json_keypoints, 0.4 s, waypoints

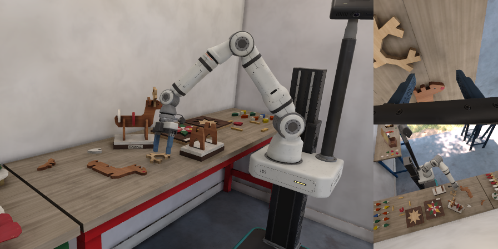R 439 -395 72, 33 14 -93, 11 98 18, 73. Base. Camera 1272 358 490, -77 -58 -26, -61 79 5
{"arm": {"points": [398.8, -411.3, 184.0, 433.4, -440.2, 63.5, 443.9, -349.6, 80.4]}, "base": [0.0, 0.0, 0.000]}

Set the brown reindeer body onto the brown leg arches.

{"arm": {"points": [448.0, -421.2, 162.1, 517.1, -470.4, 65.4, 531.1, -379.1, 73.3]}, "base": [-0.1, 0.0, 0.001]}
